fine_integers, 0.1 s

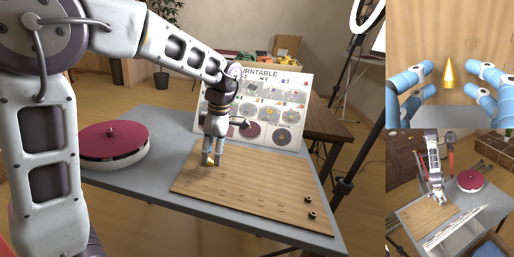R 700 -102 809, 0 0 -100, -95 -32 0, 41, tips 19 -29 147, 18 29 147, -18 28 146, -18 -28 146. Base. Camera 246 -306 1168, 75 47 -48, 55 -83 5
70049,-10243,80852,25515,-18329,36,4111,1852,-2856,14659,1842,2855,14668,-1842,2779,14646,-1842,-2775,14648,0,0,0

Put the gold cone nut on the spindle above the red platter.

70049,-10244,80352,25534,-18297,48,3873,1852,-2656,14659,1842,2655,14668,-1842,2679,14646,-1842,-2675,14648,3,-19,1
